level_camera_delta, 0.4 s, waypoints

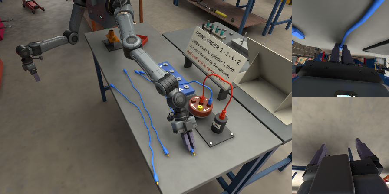R -824 880 1155, 0 100 0, -67 0 74, 94. L 190 730 460, 29 70 -65, 91 0 40, 14. Base. Camera 1553, 0 69 73, 100 0 0

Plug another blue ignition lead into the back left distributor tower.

R500500500 L500459505496491506486 B500500500
